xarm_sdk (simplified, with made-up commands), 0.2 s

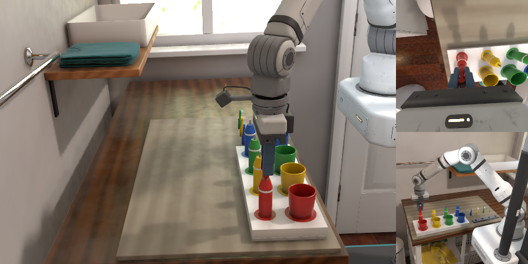R 474 447 152, 1 0 -100, 0 -100 0, 13. Base. Camera 606 1225 570, 0 -92 -40, -100 1 -4
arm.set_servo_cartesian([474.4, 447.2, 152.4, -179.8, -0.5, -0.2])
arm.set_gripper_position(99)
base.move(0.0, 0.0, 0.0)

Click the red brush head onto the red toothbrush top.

arm.set_servo_cartesian([474.0, 446.4, 139.2, -180.0, -0.4, -0.2])
arm.set_gripper_position(3)
